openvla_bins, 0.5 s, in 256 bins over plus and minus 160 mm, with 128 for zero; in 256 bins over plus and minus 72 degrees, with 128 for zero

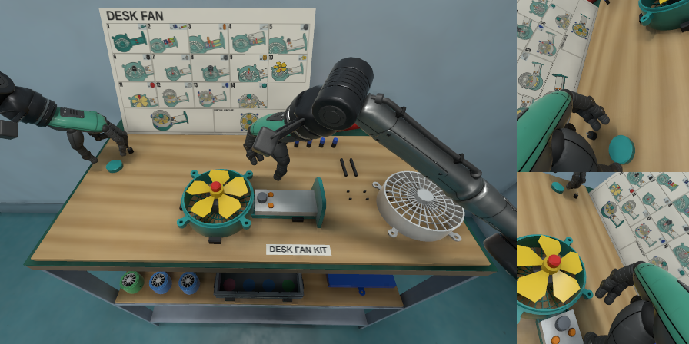R 17 -12 455, 0 66 75, -65 -57 50, 44, tips 15 17 124, 24 77 126, 7 76 125, -10 40 66, -21 39 59. L -380 -45 583, 1 66 75, -87 37 -32, 51, tips 14 -14 125, 23 -80 126, 6 -80 126, -10 -40 66, -22 -39 59. Base. Head 0 40. Camera 469, 0 -66 -75

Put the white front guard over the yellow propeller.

218 135 126 128 101 98 119 128 128 128 128 128 128 128 128 128 128 128 128 128 128 128 128 128 128 128 128 128 135 128 128 128 128 128 128 128 128 128 128 128 128 128 128 128 128 128 128 128 128
